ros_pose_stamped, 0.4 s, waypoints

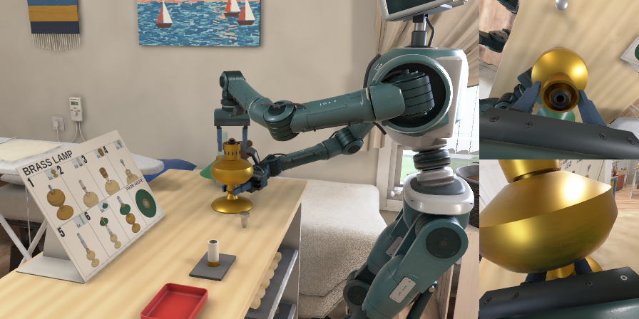R 556 9 58, 45 87 -17, 89 -46 0, 38. L 552 1 199, 0 0 -100, 95 30 0, 65. Base. Camera 117 1373 566, 28 -92 -27, -96 -29 0
right_pose: {position: {x: 0.5557, y: 0.0086, z: 0.0583}, orientation: {x: -0.654, y: -0.399, z: -0.550, w: 0.333}}
right_gripper: {position: 0.0384}
left_pose: {position: {x: 0.5522, y: 0.0013, z: 0.1993}, orientation: {x: -0.591, y: -0.807, z: -0.002, w: 0.001}}
left_gripper: {position: 0.0653}
base: {forward: 0.0000, left: 0.0000, turn_left: 0.000}

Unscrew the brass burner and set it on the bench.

right_pose: {position: {x: 0.5550, y: 0.0087, z: 0.0584}, orientation: {x: -0.654, y: -0.396, z: -0.551, w: 0.334}}
right_gripper: {position: 0.0283}
left_pose: {position: {x: 0.5523, y: 0.0021, z: 0.1987}, orientation: {x: -0.667, y: -0.745, z: -0.001, w: -0.001}}
left_gripper: {position: 0.0724}
base: {forward: 0.0000, left: 0.0002, turn_left: 0.000}
